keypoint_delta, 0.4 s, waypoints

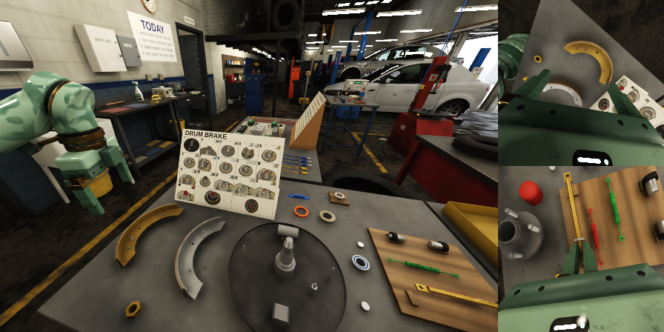R 529 413 138, -57 81 16, 27 0 96, 9. L -330 258 316, 0 100 1, -11 -1 99, 110. Base. Head 14 31. Camera 1344, 0 51 86, 100 0 0

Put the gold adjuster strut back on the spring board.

R506504496503502509498502491 L499500500 B500500500
